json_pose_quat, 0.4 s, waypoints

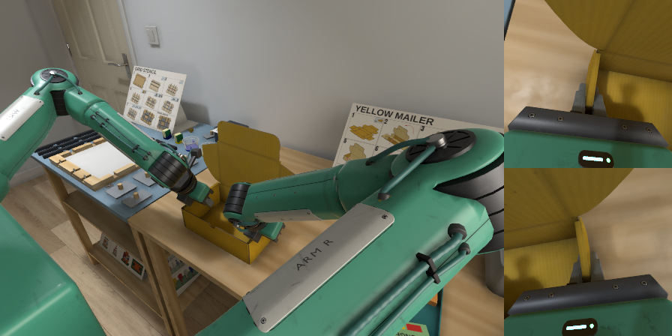R 566 -97 24, 52 0 -85, 0 -100 0, 9. L 561 128 34, 54 0 -84, 1 -100 1, 9. Base. Camera 118 -372 562, 68 50 -53, 58 -81 -2
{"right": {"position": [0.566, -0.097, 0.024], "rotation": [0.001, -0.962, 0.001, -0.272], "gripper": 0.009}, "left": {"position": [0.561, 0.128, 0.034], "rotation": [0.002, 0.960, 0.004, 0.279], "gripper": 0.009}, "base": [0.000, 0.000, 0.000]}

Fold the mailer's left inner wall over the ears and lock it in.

{"right": {"position": [0.567, -0.098, 0.019], "rotation": [-0.002, -0.959, 0.001, -0.282], "gripper": 0.000}, "left": {"position": [0.562, 0.127, 0.005], "rotation": [0.005, 0.962, 0.004, 0.274], "gripper": 0.000}}
